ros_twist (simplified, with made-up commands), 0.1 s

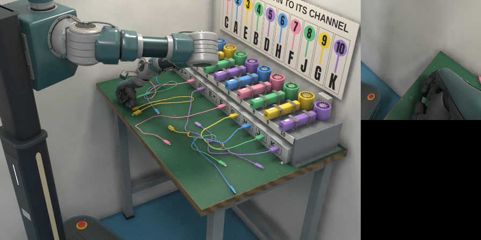R 343 9 -1, -21 0 -98, 12 99 -3, 11, tips 17 29 106, 18 65 107, 7 43 74, -10 40 66, -21 39 59. Base. Camera -626 -1095 892, 64 54 -55, 65 -76 0

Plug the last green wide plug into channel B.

twist: {linear: {x: 0.037, y: -0.009, z: -0.001}, angular: {x: 0.00, y: 0.00, z: 0.00}}
gripper: {position: 0.011}
thumb: {thumb_x: 0.000, thumb_y: 0.000, thumb_z: 0.000}
index: {index_x: 0.000, index_y: 0.000, index_z: 0.000}
middle: {middle_x: 0.000, middle_y: 0.000, middle_z: 0.000}
ring: {ring_x: 0.000, ring_y: 0.000, ring_z: 0.000}
little: {little_x: 0.000, little_y: 0.000, little_z: 0.000}
cmd_vel: {linear: {x: 0.000, y: 0.000}, angular: {z: 0.00}}
